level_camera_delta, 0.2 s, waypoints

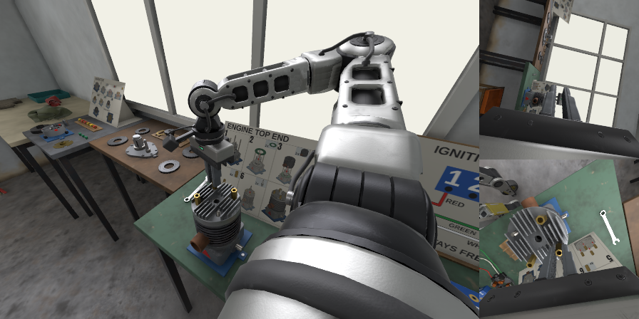R -67 312 363, 0 100 1, -68 -1 73, 12. L -516 306 -103, 16 0 99, 0 -100 0, 13. Base. Head -60 34. Camera 526, 0 57 82, 100 0 0

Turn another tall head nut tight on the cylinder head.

R500500500500554501496 L500500500 E501500
